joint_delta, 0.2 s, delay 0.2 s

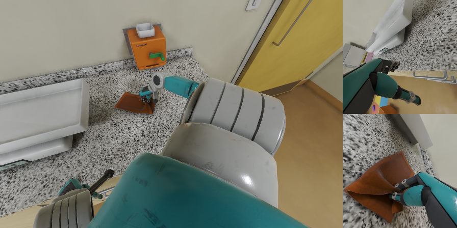R joints 3 49 0 74 74 -46 -38, 324 -347 21, 4 1 -100, 96 26 4, 1, tips 10 23 83, 14 34 83, 4 33 84, -8 28 81, -18 30 72. L joints 10 12 -48 132 -15 -103 44, 254 19 100, 0 0 -100, -100 0 0, 63, tips 10 8 81, 14 -69 82, 3 -70 83, -8 -70 80, -19 -69 68. Torso joints 498. Camera 55 -66 476, 24 -49 -84, -90 -44 0

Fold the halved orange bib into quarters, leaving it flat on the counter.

R477508513516507502503541t500480499i500525500m499525499r499530501l498529500
